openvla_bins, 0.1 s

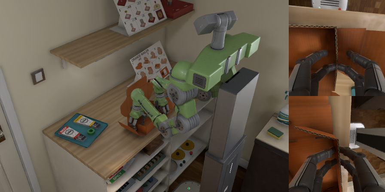R 127 132 2062, 14 87 47, 74 22 -63, 0, tips 18 -7 145, 18 5 145, -18 7 146, -18 -5 146. L -52 193 1973, -5 79 61, -60 47 -65, 46, tips 19 31 146, 18 -31 146, -18 -7 140, -18 7 139. Base. Camera 1357, 0 -81 -58

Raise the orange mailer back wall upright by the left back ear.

128 128 128 128 128 128 0 128 128 128 128 128 128 128 128 128 128 128 128 128 128 128 128 128 128 94 128 128 128 128 128 128 128 128 128 128 128 128 128 128 128
